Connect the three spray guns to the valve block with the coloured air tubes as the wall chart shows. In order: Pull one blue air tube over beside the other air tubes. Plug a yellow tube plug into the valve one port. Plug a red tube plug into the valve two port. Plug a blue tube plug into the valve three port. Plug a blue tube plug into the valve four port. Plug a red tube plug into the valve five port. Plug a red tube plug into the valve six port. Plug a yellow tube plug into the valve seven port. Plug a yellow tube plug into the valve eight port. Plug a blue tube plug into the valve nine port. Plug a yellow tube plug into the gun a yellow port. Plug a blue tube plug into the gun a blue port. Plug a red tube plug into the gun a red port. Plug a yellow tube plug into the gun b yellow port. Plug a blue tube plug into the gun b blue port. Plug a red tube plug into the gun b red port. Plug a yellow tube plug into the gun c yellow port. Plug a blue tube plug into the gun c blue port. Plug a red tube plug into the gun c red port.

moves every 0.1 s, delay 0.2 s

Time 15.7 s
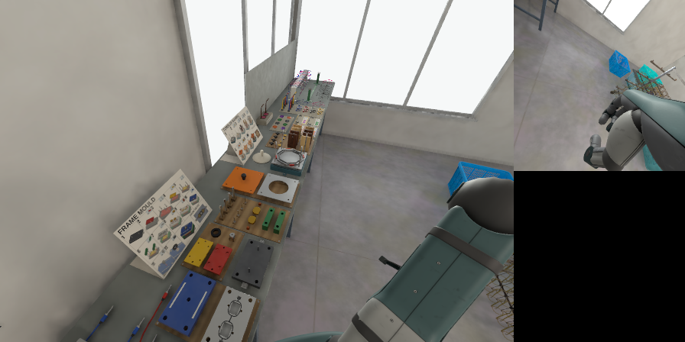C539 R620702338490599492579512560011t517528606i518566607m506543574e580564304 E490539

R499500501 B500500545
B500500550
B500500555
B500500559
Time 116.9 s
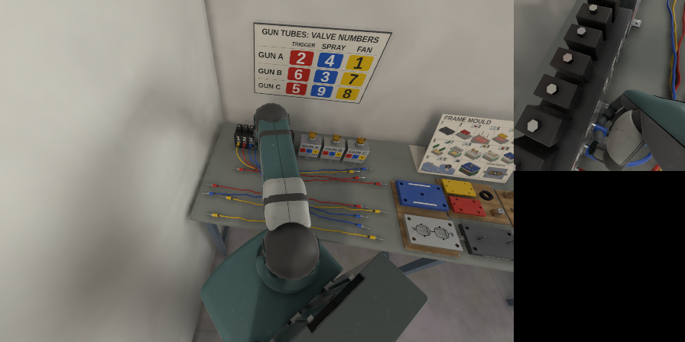C555 R491728449445562556568572486000t516536606i518558609m506545563e503606366 E463555

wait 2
Rt502515491i503484490
R500501499t499500500i500499500
Rt500498500i500502500
R501500499t500495501i499504500
R505494493t500492501i498509499m500499503
R510485486501498499500t501491501m500499507
R510475477504491496500t501496500i499504499m500498507
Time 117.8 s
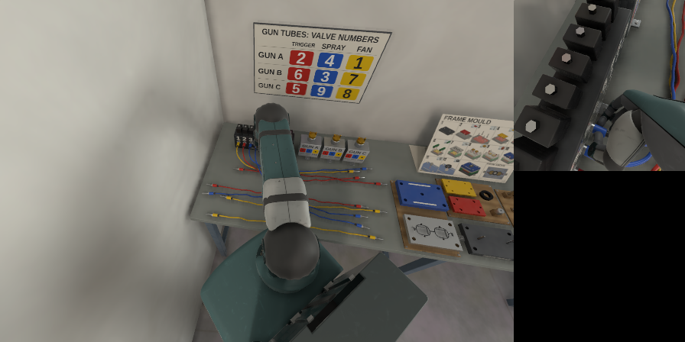C555 R492727448445562556568572486006t516532607i518561609m506545563e504605365 E463555

R505473472506482492500t501500499i500500499m500500506
R500481475507476489500m500500505
R496492482508474488500
R494499487508474487500
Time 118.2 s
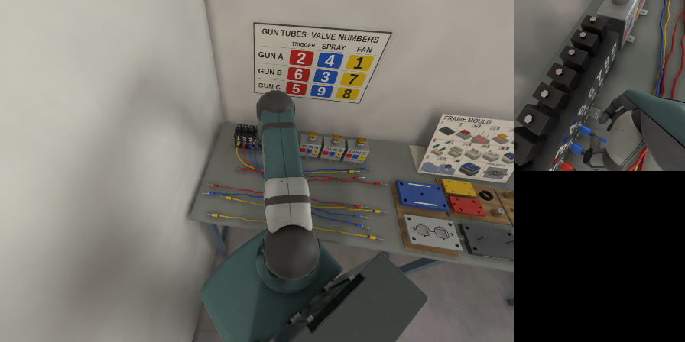C555 R495718439441563550574567503013t517527607i517567608m506543571e506590363 E463555

R493501489508474487500
R493502489508474486500
R493503489509475485500
R493503489509475485500
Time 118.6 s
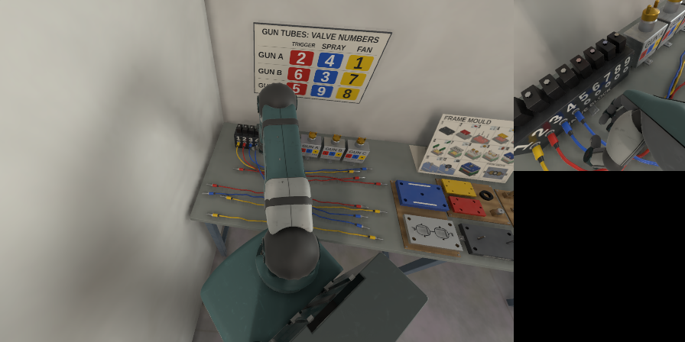C555 R493717432438570535578550539012t517527606i517567608m506543574e505589362 E463555

R492503489508475484500
R492502489508476484500
R491503488509476483500
R488510482509477484500
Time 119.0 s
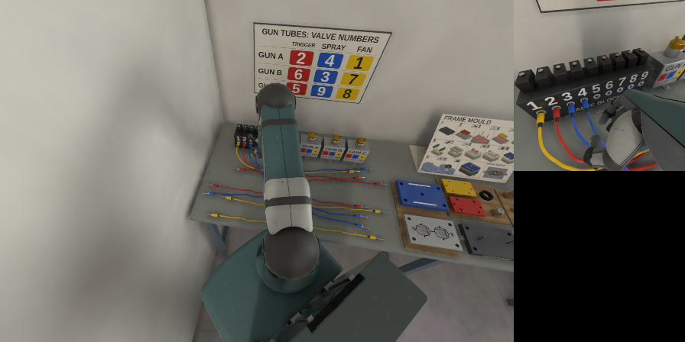C555 R490719427445580522566526570012t517527606i517567608m506543574e504589362 E463555

R485517476508479485500
R485518477506484489500
R487515482503489493500
R492509490501494497500
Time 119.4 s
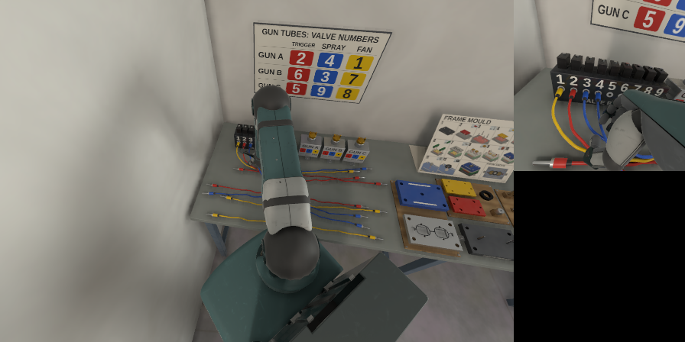C555 R486724419458589517544504590012t517527606i517567608m506543574e500593363 E463555

hold
hold
hold
R494503501500499500500
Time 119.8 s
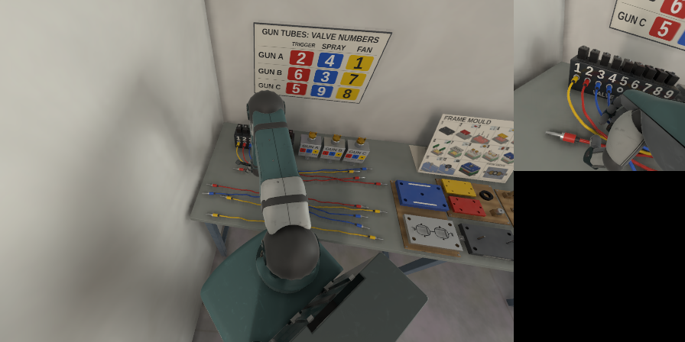C555 R483727416460590516537500593012t517527606i517567608m506543574e499595363 E463555

R487507502500497500500
R482511503500496500500
R480513503501496500500
R482517502501497500500
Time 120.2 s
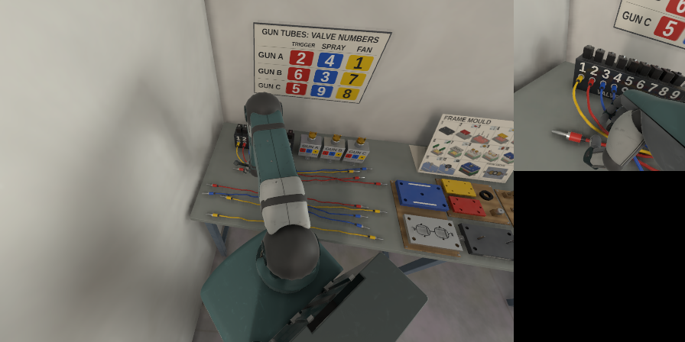C555 R479730416460591514534500594012t517527606i517567608m506543574e496597363 E463555

R486519502500497500500
R491517501
R496514500i500499500
R499509499
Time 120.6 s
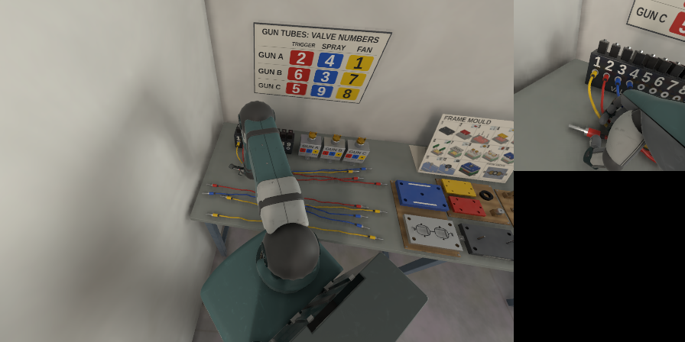C555 R473737417460591513530500595013t517527606i517567608m506543574e493605364 E463555

R500504499
Ri500498500
Rt501505500i501495500
hold
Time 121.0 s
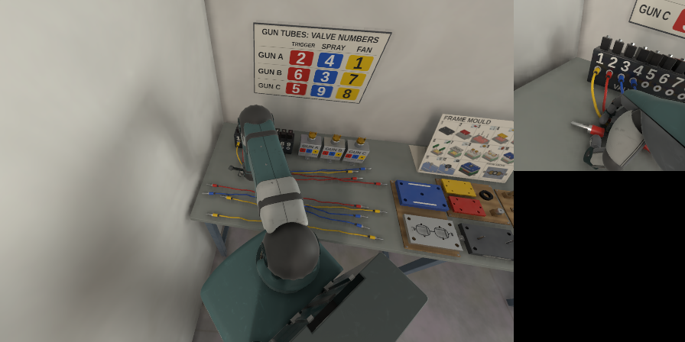C555 R473738418459590514530499595013t517528606i517567608m506544574e492607364 E463555

Ri499500500
Ri499501500
Rt500501500
R500503498t500501500
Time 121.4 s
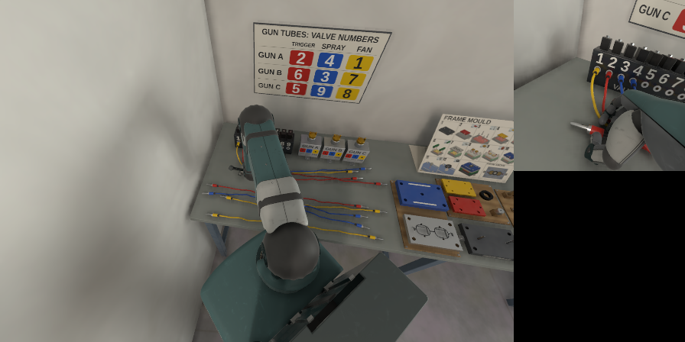C555 R473738418459590514530499595008t518532606i517567608m506544574e492607364 E463555

Rt500498500i500498500
Rt500501499i501495499m500500498
Rt500502500i501495500m500500501
Ri499500500m500500501
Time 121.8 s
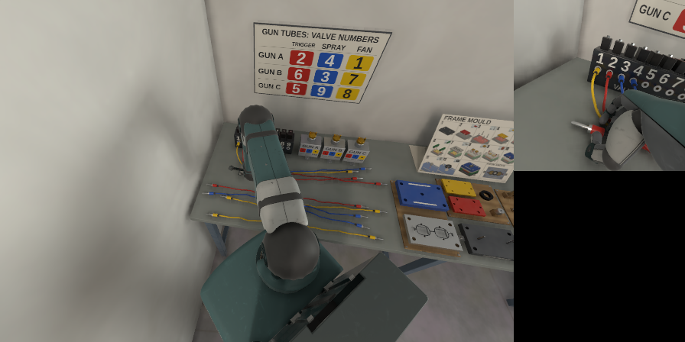C555 R473739418459590514530499595008t518532606i518567607m506544573e492607364 E463555

hold
Ri499501500
Rt500501500
Rt499500500i500500501
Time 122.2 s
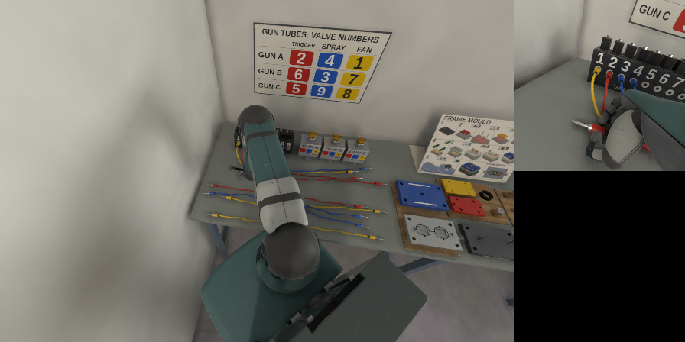C555 R473739418459590514530499595005t518535606i517567607m506544574e493607364 E463555

Rt500499499i500497500m500500499
Rt501503497i501494498m500500497
Rt500501500i500496500m499500500
Ri500501501m500500501
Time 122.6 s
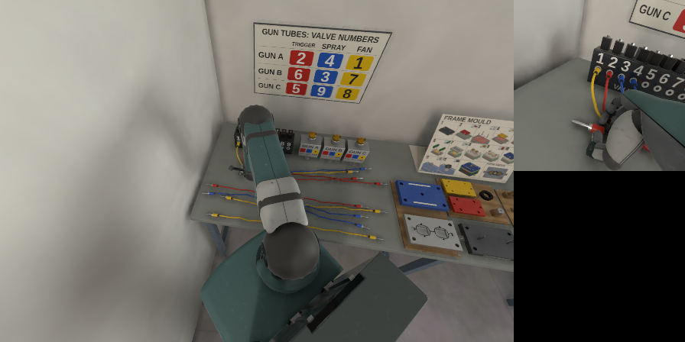C555 R473739418459590514530499595005t518535605i518566607m506544573e492607364 E463555

hold
Rt500500501
Rt500501500
Rt500501500i499500500
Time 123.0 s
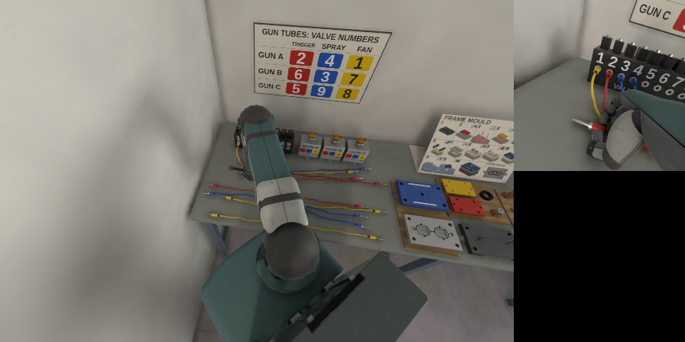C555 R473739418459590513530499595004t518536606i518567607m506544574e492607364 E463555

Rt500498500i500498500
Rt500501498i500495498m500500498
Rt500501500i500496500m500500501
Rt500501501i500496501m500500501
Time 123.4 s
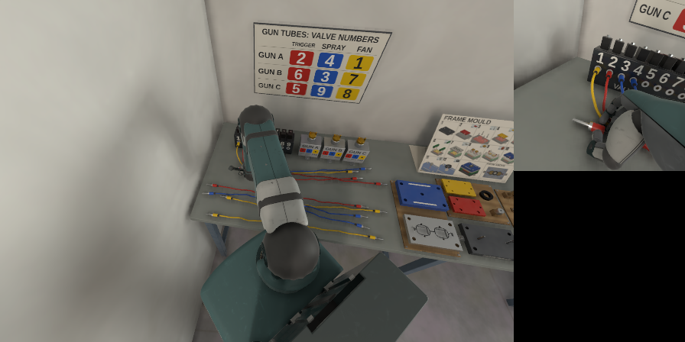C555 R473739418459590513530499595004t518536606i518566607m506544574e492607364 E463555

Ri500501501
hold
hold
Rt500498500
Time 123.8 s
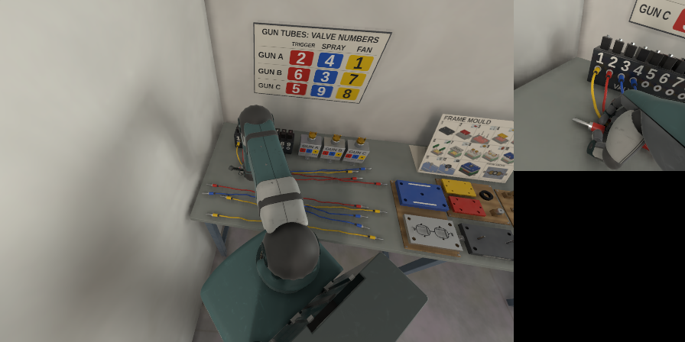C555 R473739418459590513530499595003t518537607i518566608m506544574e492607364 E463555

Rt500500498i500496499m500500499
Rt500501500i500496501m499500500
Ri500495500m499500500
Ri499500500m500500501
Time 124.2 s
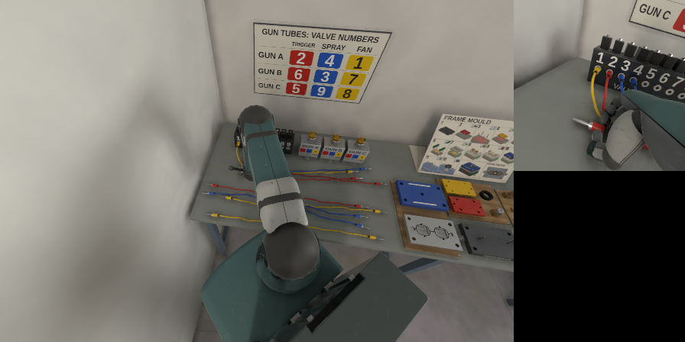C555 R473739418459590513530499595003t518536606i518565608m506544574e492607364 E463555

hold
Ri500501500
hold
Rt500498499i500498499m500500499
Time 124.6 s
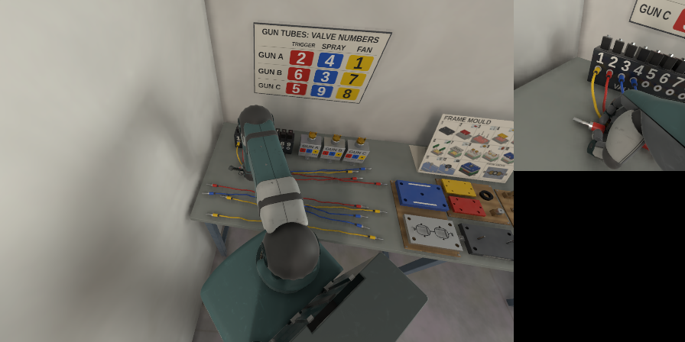C555 R473739418459590513530499595002t518537607i517565608m506543575e492607364 E463555

Rt500501498i500495498m500500497
Rt500501500i500495500m500500499
Ri500498501m500500501
Ri500502501
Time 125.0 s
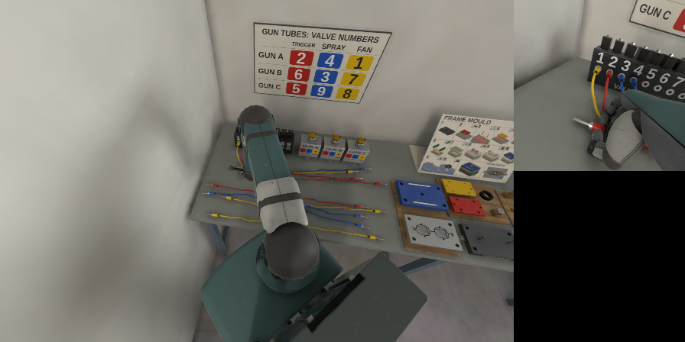C555 R473739418459590513530499595001t518537605i518564607m506543573e492607364 E463555

Rt500499499i500497499m500500501
Rt501502497i501494497m500500497
Rt501505496i502491496
Ri501492497m500500497
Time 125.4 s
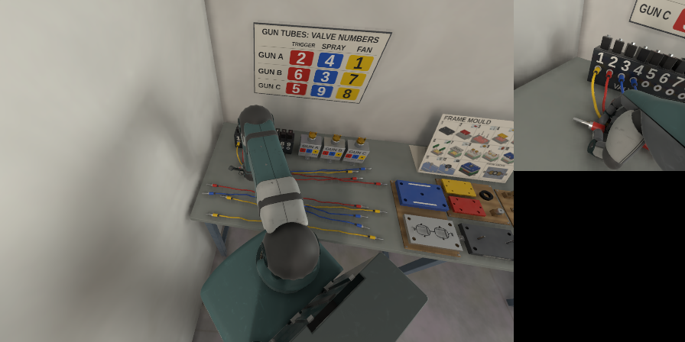C555 R473739418459590513530499595001t518538605i518563607m506543574e492607364 E463555

Rm500500497
Rm500500497
Rm500500497
Rm500500497
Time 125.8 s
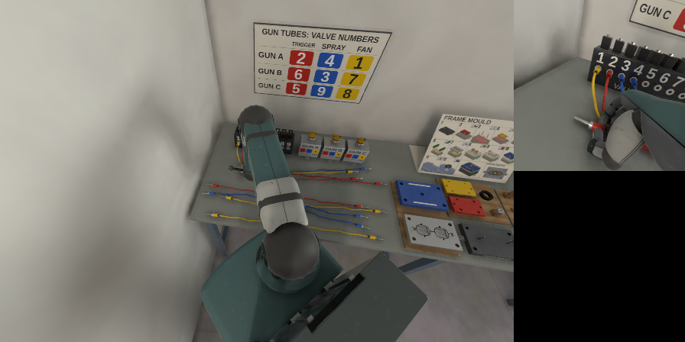C555 R473739418459590513530499595000t518538605i518562607m506543569e492607364 E463555

Ri501492497m500500497
hold
Rm500500497
R500500498t501507496i502491496m500501498
R500492497499501501500t501511494i502488494m500501498
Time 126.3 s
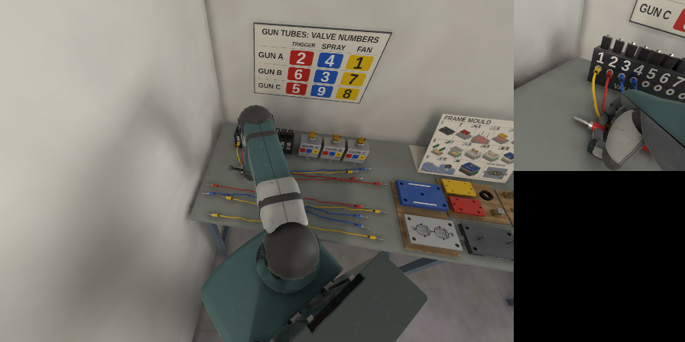C555 R473739418459590513530499595000t518538605i518562607m506544565e492607364 E463555

R501483495498503502500m500501499
R501474490495507506500t500510495i502489495m500501499
R502470483492512509500t500506497i501493497
R503470477490515511500t500505497i501494497
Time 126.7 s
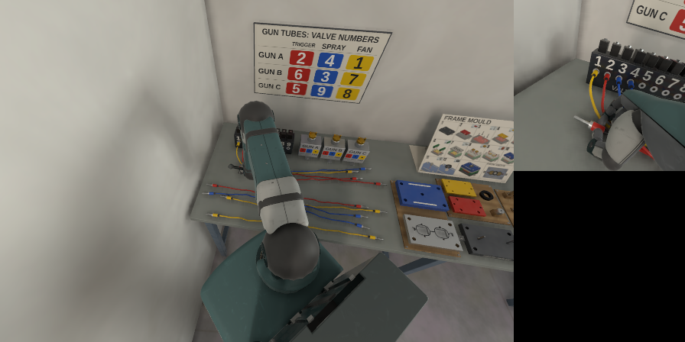C555 R473733415456589512534504594001t519537605i518561607m506545563e493600363 E463555

R505474473490517512500t500507496i501492496
R508482471490518512500t501508496i502491496
R510489470489519511500t501510495i502490495
R512493470489519511500t501509495
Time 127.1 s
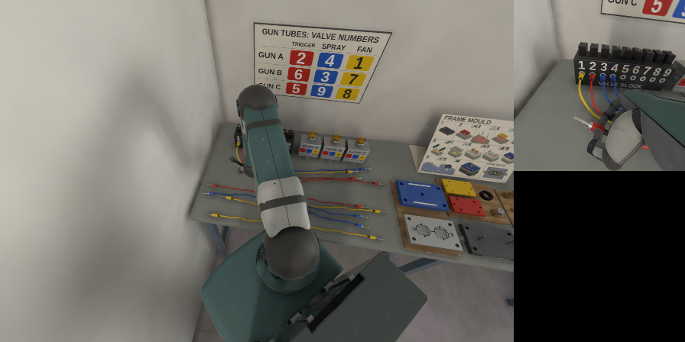C555 R475722405445582512553523582001t518537605i518561608m506545563e494586360 E463555

R513495471490520510500t500507496i501492496
R514496477490520509500t500506497i501493496
R514496487490520509500t500505498i501494497
R517498505491521508500
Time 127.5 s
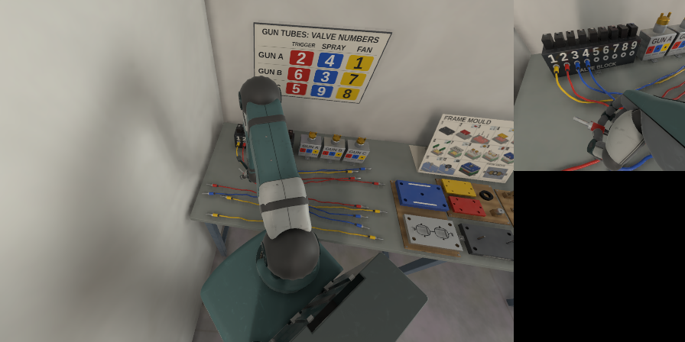C555 R480719393437575518568543559001t518537606i518561608m506545563e496581358 E463555

R520500523492521507500
R522501536493522507500
R523501541493522506500t501506497
R524500543493522506500t501507496i502493496
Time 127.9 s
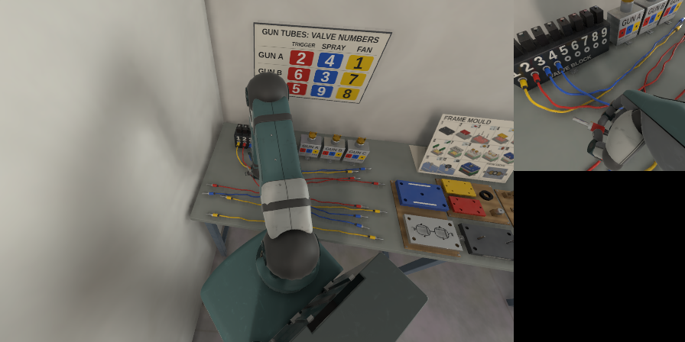C555 R487719401436571529577557530001t518537606i518561608m506545563e500580358 E463555

R525500544493522506500t501509495i502491495
R524503545493522506500t501510494i502490494
R521506544493521505500t501511494i502489494
R512513540494516504500t501513492i502488493
